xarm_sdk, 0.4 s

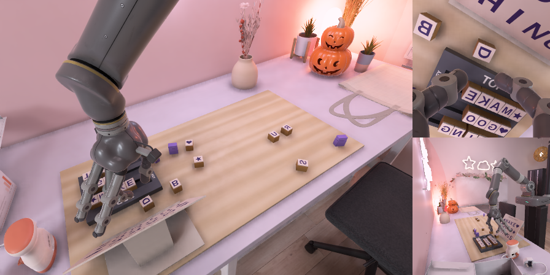R 615 168 84, -1 3 -100, -35 94 3, 33, tips 0 -29 176, 30 125 157, 0 27 178, -30 124 157. Base. Camera 244 214 510, 61 -44 -66, -62 -78 -5
arm.set_servo_cartesian([614.6, 167.8, 83.6, 178.1, -0.1, -159.8])
arm.set_gripper_position(182)
arm.move_thumb(0.0, -29.1, 176.2)
arm.move_index(30.3, 124.9, 156.7)
arm.move_middle(0.0, 26.8, 178.3)
arm.move_ring(-30.3, 124.4, 157.0)
base.move(0.0, 0.0, 0.0)

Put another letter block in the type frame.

arm.set_servo_cartesian([591.3, 165.0, 71.8, 177.5, 0.1, -180.4])
arm.set_gripper_position(181)
arm.move_thumb(0.0, -28.8, 176.2)
arm.move_index(30.3, 124.4, 157.2)
arm.move_middle(0.0, 26.9, 178.2)
arm.move_ring(-30.3, 124.2, 157.7)
base.move(0.1, 0.0, 0.0)
